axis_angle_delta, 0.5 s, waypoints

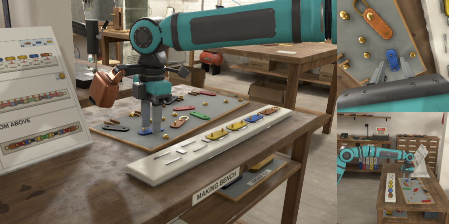R 871 -9 29, 0 0 -100, -85 52 0, 40. Camera 512 704 333, 38 -87 -32, -91 -41 2

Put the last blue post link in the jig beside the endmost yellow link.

position: -0.1 0.0 -0.6; rotation: -0.52 0.19 0.83 0.4; gripper: 2.4
